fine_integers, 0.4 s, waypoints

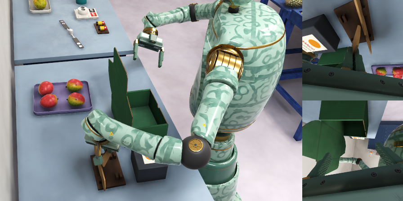R 365 -64 1004, -16 86 -48, -88 -34 -33, 110. L 386 423 933, -4 -42 -91, 100 -7 -1, 3. Base. Camera 141 1215 1822, 11 -77 -62, -97 -22 9
36530,-6446,100434,-19081,10479,8179,11000,38583,42272,93319,20586,19227,-4655,316,0,0,0

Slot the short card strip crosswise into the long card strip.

36542,-6452,100434,-19077,10470,8184,11000,41591,42807,93376,25242,13965,-5667,0,7,16,-6
